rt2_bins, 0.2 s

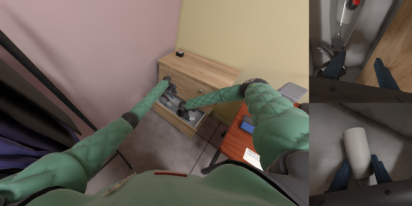R 659 -436 294, -17 -41 -90, -98 20 9, 42. L 847 -306 470, -4 -45 -89, 67 -67 31, 58. Camera 139 -15 1243, 63 -8 -77, -12 -99 0

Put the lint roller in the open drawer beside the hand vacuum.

0 128 128 126 128 128 128 171 128 128 128 128 128 128 120
